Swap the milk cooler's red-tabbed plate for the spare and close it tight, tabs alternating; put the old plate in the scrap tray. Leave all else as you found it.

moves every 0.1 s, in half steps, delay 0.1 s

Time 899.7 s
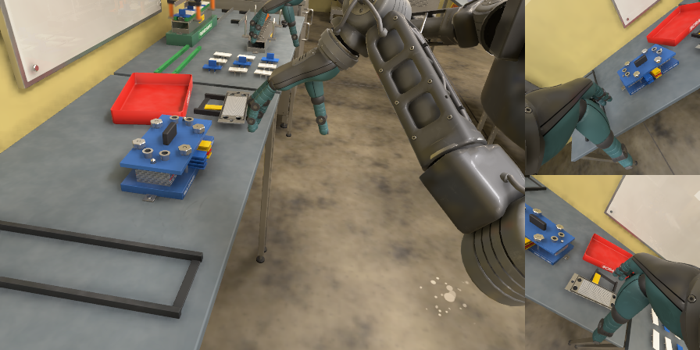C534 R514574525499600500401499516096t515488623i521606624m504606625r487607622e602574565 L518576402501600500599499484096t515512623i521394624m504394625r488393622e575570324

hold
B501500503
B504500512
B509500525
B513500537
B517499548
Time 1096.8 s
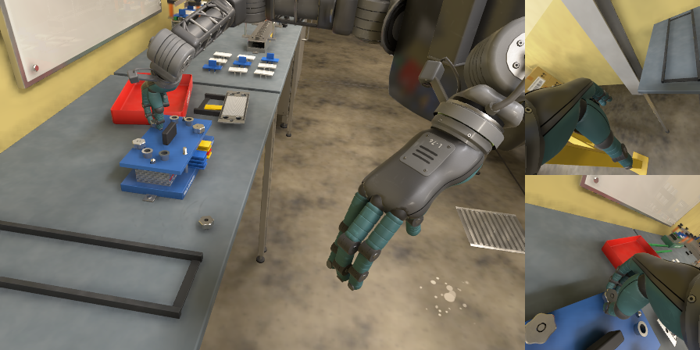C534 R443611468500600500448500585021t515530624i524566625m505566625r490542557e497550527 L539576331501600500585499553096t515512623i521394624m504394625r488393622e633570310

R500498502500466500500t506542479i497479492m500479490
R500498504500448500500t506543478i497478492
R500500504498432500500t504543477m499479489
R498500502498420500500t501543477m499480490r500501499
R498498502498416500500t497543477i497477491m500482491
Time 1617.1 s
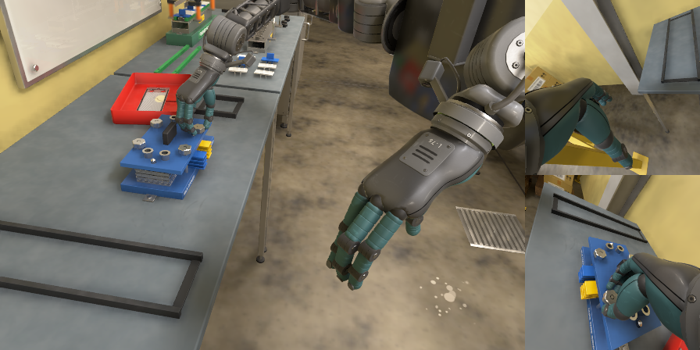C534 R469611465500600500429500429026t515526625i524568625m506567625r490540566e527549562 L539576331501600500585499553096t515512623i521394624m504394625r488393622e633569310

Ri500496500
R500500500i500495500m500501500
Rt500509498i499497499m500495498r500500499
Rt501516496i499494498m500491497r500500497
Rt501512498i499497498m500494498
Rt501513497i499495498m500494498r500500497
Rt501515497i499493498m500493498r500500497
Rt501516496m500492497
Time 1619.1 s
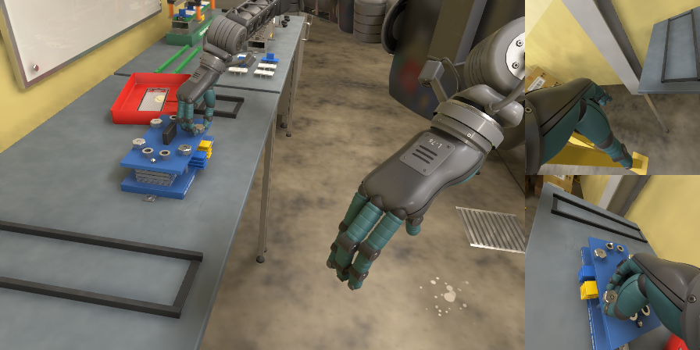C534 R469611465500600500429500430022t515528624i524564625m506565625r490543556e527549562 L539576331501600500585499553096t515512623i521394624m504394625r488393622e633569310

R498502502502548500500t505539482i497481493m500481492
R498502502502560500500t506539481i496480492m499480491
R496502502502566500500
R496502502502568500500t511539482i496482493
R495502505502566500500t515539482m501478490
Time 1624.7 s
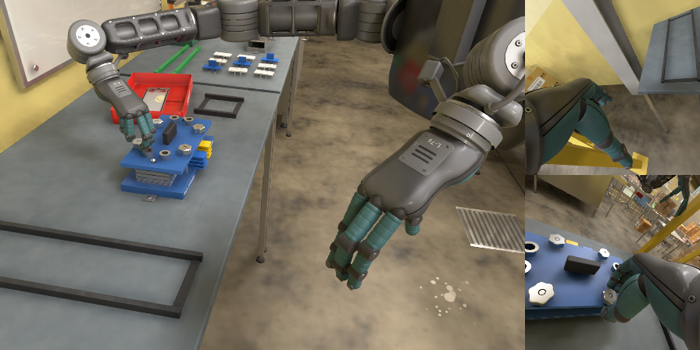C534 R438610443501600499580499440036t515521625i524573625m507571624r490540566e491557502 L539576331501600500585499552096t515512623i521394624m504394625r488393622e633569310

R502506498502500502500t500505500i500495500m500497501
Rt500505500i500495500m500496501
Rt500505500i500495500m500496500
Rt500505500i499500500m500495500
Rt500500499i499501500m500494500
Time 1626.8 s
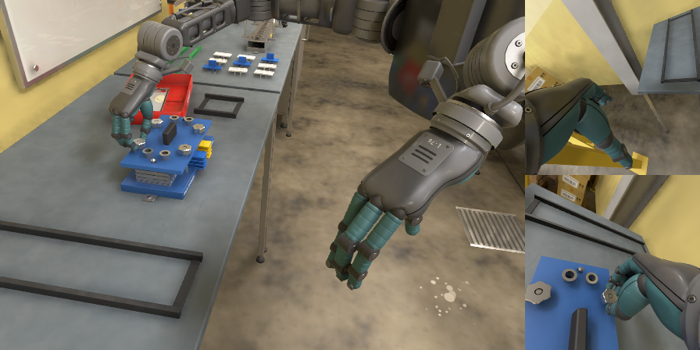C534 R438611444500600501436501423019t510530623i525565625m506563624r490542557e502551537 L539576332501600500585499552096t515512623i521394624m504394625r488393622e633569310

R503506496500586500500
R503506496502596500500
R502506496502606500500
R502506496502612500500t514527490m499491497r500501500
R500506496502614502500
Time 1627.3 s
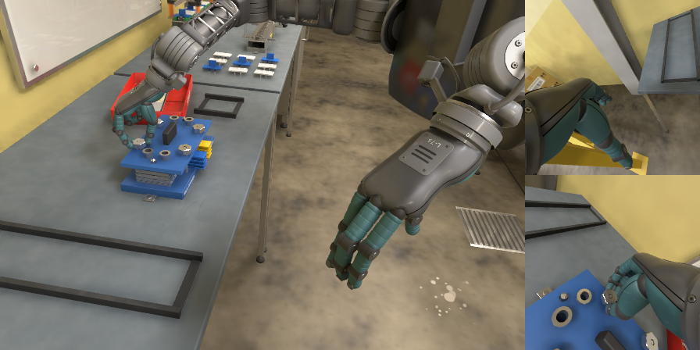C534 R438611444501600500400501494019t510529624i525564625m506563624r489543556e498552530 L539576332501600500585499553096t515512623i521394624m504394625r488393622e633569310

R499504494502614502500t516528489
R498504496502616502500e474510396
R496504497502616502500
R496502497502598502500e487506411
R496502497502556500500t519528489i497486495
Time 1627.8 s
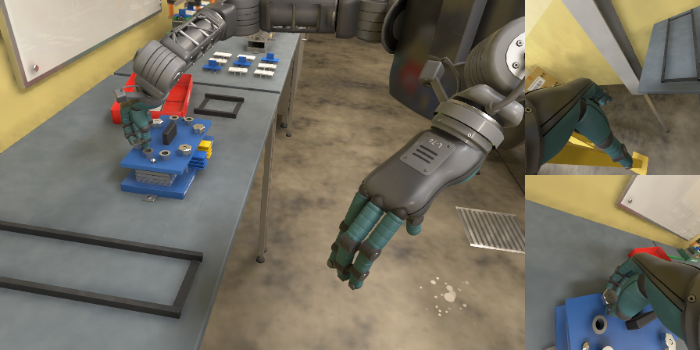C534 R439611443500600499443501582019t508529624i525564625m505563624r489543556e491555506 L539576331501600500585499553096t515512623i521394624m504394625r488393622e633569310

hold
R494500501500506502500
hold
hold
Rt509517495i498490497m500494498
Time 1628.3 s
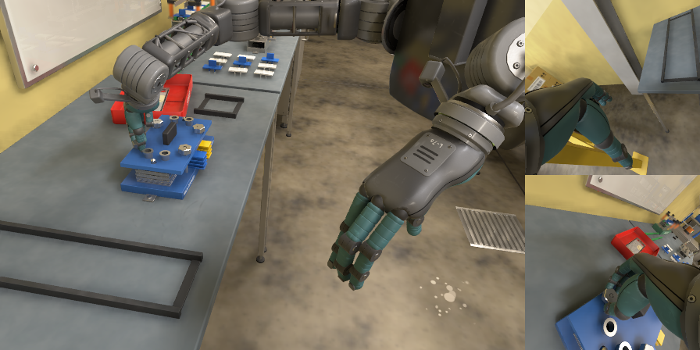C534 R439611443500600500464500593020t513529624i525565625m505563625r489543556e490555499 L539576331501600500585499553096t515512623i521394624m504394625r488393622e634569310

R494500501500496500500t502503500i500498500m500499500e500486504
R494500501498458500500t500498500i500502500m500502500e502474534
R496502500498416500500t500497500i500504500m500504500 Le500502500
R498504500498394500500t501494500i500507500m500506500r500499502
R502502502500388500500t502495500i499505500m501507500r500499505
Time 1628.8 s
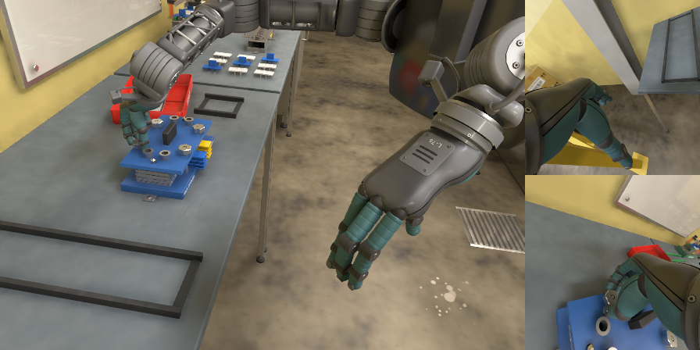C534 R438611443500600499430500572027t514525624i525568625m505567625r489543556e491551506 L539576331501600500585499552096t515512623i521394624m504394625r488393622e634569310

R504502502500388500500t501495500i499502500m501504500
R504502502498388498500r500499505e533492593
R504502502498390498500r501499505
R502502502498394500500r501499504
R502500502496404500500r500499503
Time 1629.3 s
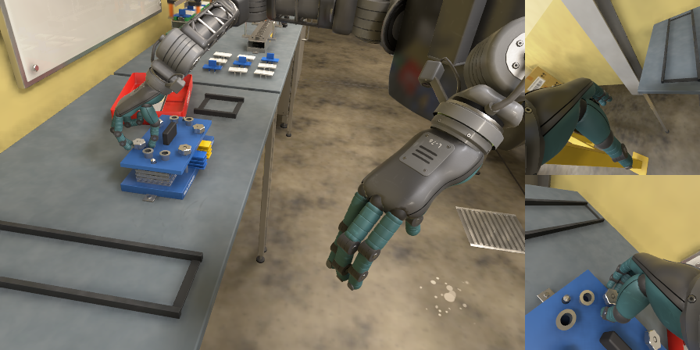C534 R439611443501600501402501479036t516521624i524571625m506572625r490541563e498550530 L539576331500600500585499552096t515512623i521394624m504394625r488393622e633569310

R500500502496414500500t499500500r500499502
R502500498496426500500t500506499i500495499m500498499r500499501e508496515
R505500495498454500500t501515497i500489498m500494498r500500498
Rt502522494i500484497m500490497r500500497
R511502493t501518495r500500497
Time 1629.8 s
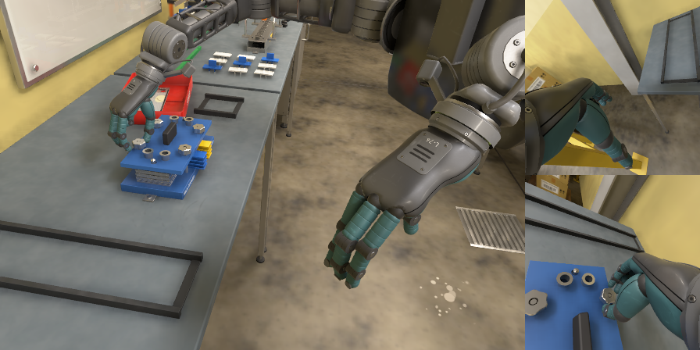C534 R438611444500600501432500427026t515527623i523569625m506568624r490540565e503550538 L538576332500600500585500552096t515512623i521394624m504394625r488393622e633569310

Rt502517495i500491498m500493498r500500497
Rm500492498r500500497
Rt503517495i499491498
Rt503519495i499491498m500492498r500501497
Ri499490498
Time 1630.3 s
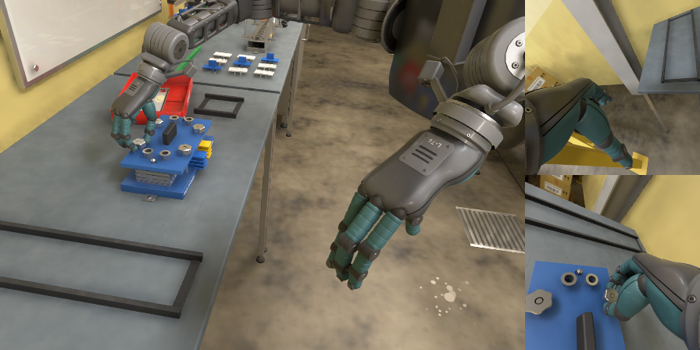C534 R439611443500600500432500426022t515529623i524566625m506566624r490540560e503550538 L539576331501600500585499553096t515512623i521394624m504394625r488393622e633569310

hold
R500502498500508498500t504530488i498485495m500486495r500501498
R498502498500522498500t505536483i497482493m500483493
R498502498500540500500t505538482i497480493m499482492r500501498
R498502498500556500500r500501499
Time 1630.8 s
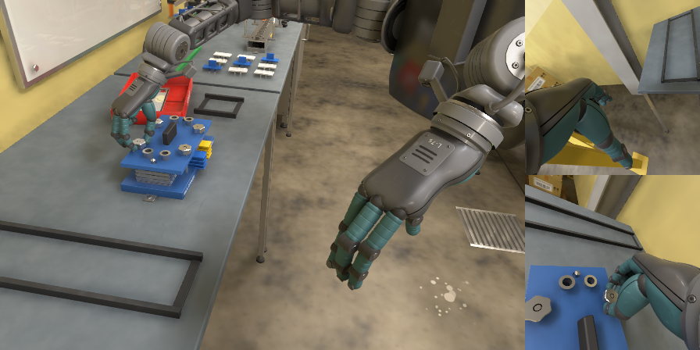C534 R439611443500600500425500434020t514529623i524565625m507565624r490542557e502550537 L539576331501600500585499553096t515512623i521394624m504394625r488393622e633569310

R498502498500564500500t508538482
R496502500502568500500t511538482m500481492
R496502500502568500500t515538482
R496500500502564500500e479496462
R496500500500548502500t519538482
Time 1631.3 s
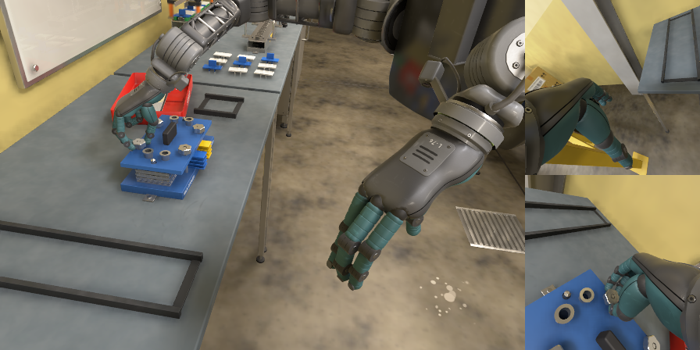C534 R439611443500600500401500484017t505531622i526562624m505563624r490543556e499551532 L539576331501600500585499553096t515512623i521394624m504394625r488393622e633569310

R500500498500526502500t520538482i495482493
Rt521538481m500485493
Rt521537481i494479491m500488494
R499500488i495477491m500492496
R498500486500492500500t518531485i496480493m500495498
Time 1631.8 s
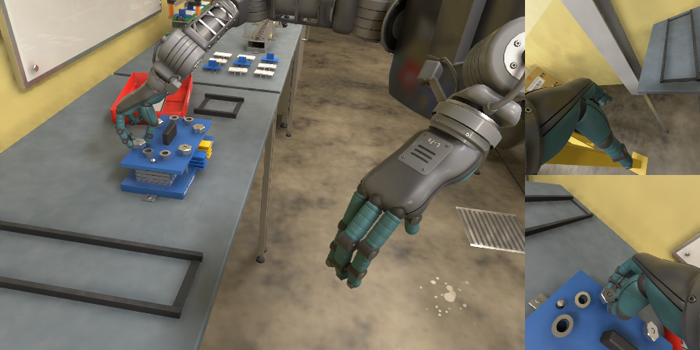C534 R439611445500600500400500501013t509533622i524565625m505557622r490543556e498550529 L539576332501600500585499552096t515512623i521394624m504394625r488393622e633569310

R499500488500476500500t519528487i498482494m501497499
R499500490498466500500t519526489i498484494m501498499
R499500490496462498500t517525490i498482494m501499500
R501500488498470498500t507513496i498491497
R500500486498486500500t496501500i500499500m499500500
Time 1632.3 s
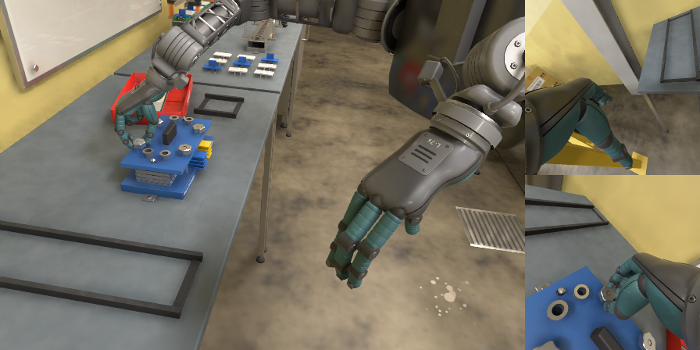C534 R438611445500600501403500477016t515531623i523567626m506557622r490543556e500550533 L539576332501600500585499552096t515512623i521394624m504394625r488393622e633569310

Rt496499500i500501500m499502500
Rt497497499i500503500m499505500
Rt501491499i500509499m500512501r500499502
Rt503490500i500508500m501514502r500499505
Rt504492501i501502500m502514502r500499505
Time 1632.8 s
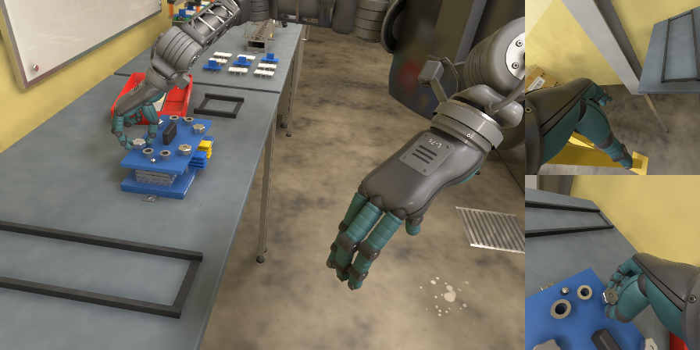C534 R439611443500600500404500473030t511524623i523573625m505566623r490542557e500551533 L539576331501600500585499553096t515512623i521394624m504394625r488393622e634569310

R498500502500500500500t503498501m501505502r500499506
R498500502500498500500r500499505
R500500500500496500500t501502501r500499504
hold
Rm500499500
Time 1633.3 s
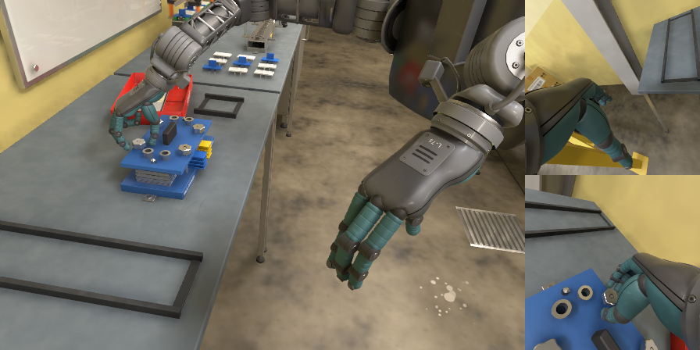C534 R438611443500600500404500471038t515520624i524573625m506573625r490541565e500551533 L539576331501600500585499553096t515512623i521394624m504394625r488393622e633569310

Rt501502500
Rt500506500i500495500m500495500
hold
Rt500506500i500495500m500495500
Rt500506500i500495500m500495500
Rt500506500i500495500m500495500
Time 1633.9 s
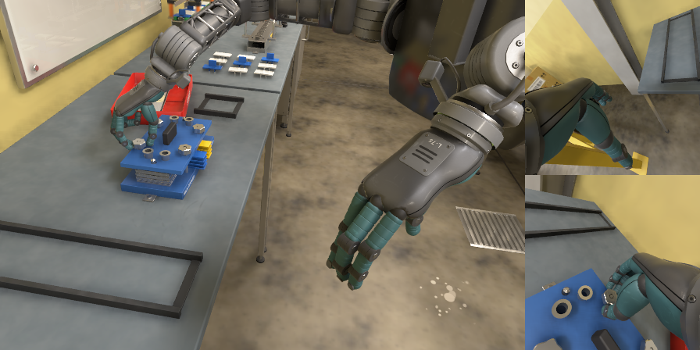C534 R439611443500600500404500471028t515525625i524568625m506568625r490541566e500550534 L539576331501600500585499552096t515512623i521394624m504394625r488393622e633569310

Rt500507500i500499500m500495500
Rt500502499m500495500
Rt500508498i499496499m500498499
Rt501516495i499491498m500494497r500500498
Rt502524493i498488497m500491496r500500497
Rt502526491i498488496m500489495
Rr500500497
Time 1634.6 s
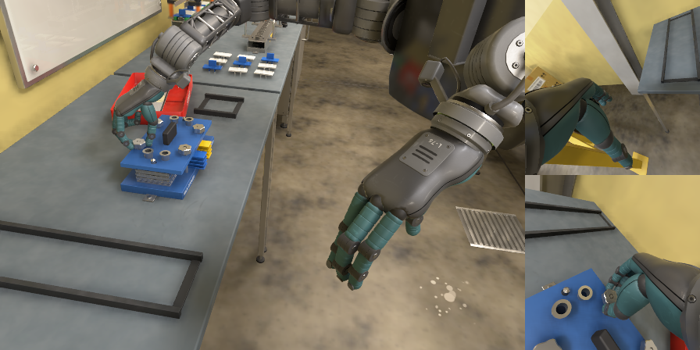C534 R438611443500600500404500471022t515527625i524565626m506564625r490541564e500551534 L539576331501600500585499553096t515512623i521394624m504394625r488393622e633569310

Rr500500497
hold
Rr500501497
R500500500500508500500t504535486i498483494m499485493
R500500500500522500500t505541481i497479493m499481491r500501497
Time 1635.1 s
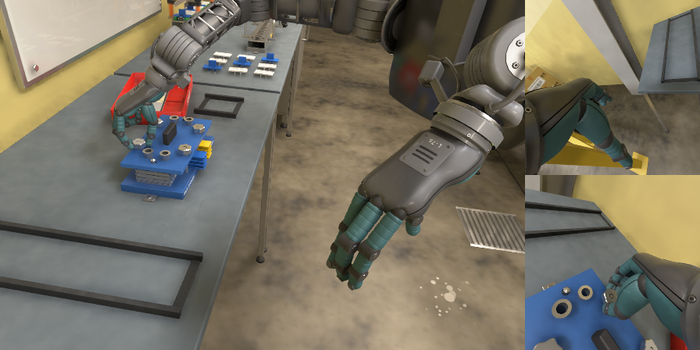C534 R439611443500600500404500472021t515528625i524565625m506563625r490541559e500551534 L539576331501600500585499553096t515512623i521394624m504394625r488393622e633569310

R500500498502540500500t505542480i497479492m499481490e485492474
R500500498502556500500i496479492m499480490r500501498
R500500498502564500500t509541480
R498500500502566500500
R498498500502564500500
